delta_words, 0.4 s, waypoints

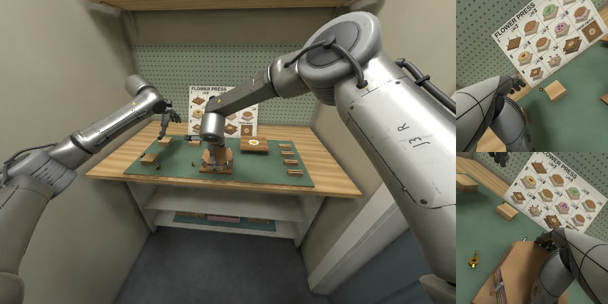R -58 404 562, -2 100 8, 10 -7 99, 104, tips 7 -25 126, 25 123 129, 6 121 130, -10 121 127. L -260 320 642, 0 100 -1, -11 -1 -99, 104, tips 6 38 115, 25 -139 115, 6 -140 116, -12 -140 112. Base. Head 1 34. Camera 455, 0 56 83, 100 0 0

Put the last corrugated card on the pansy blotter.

R down 10t497503501i499496501m500500500r501497501 L right 0t501500500i500500500m500500500r500500500 B500500500
